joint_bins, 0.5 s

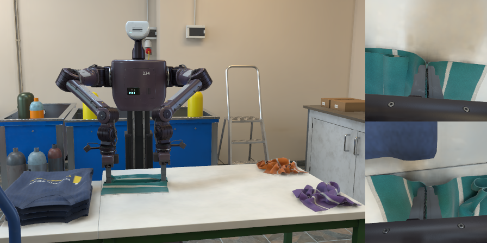R joints 92 24 -122 78 -59 8 56, 537 -159 832, 0 0 -100, -100 0 0, 2. L joints 92 13 -123 75 -59 10 64, 530 79 832, 0 0 -100, 100 0 0, 2. Torso joints 759. Base. Camera 2176 -100 1349, -97 16 -16, 16 99 0

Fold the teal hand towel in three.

134 135 131 143 123 125 133 0 134 135 132 143 123 125 133 0 128 128 128 128
